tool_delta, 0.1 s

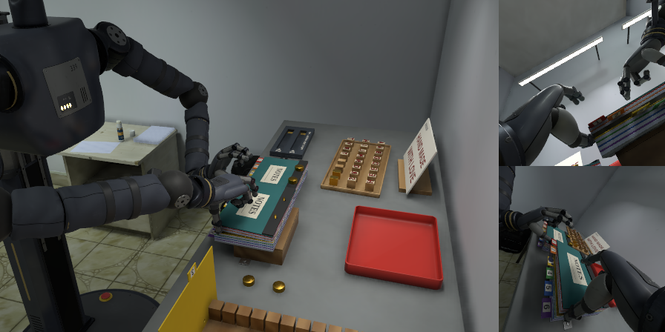R -40 542 857, 28 91 31, 61 -41 67, 96, tips 15 -14 122, 24 102 125, 6 106 125, -10 40 66, -22 39 59. L -15 532 1027, 84 1 -54, 4 100 7, 72, tips 13 -4 124, 24 -91 126, 6 -90 125, -10 -40 66, -21 -39 60. Base. Camera 1433, -1 45 89, 100 2 0

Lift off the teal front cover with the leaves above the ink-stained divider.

R502502498499500500492t503508502i500503498m500500500r500500500l500500500 L493499500500499479496t506496501i500500500m500500500r500500500l500500500 B500500500
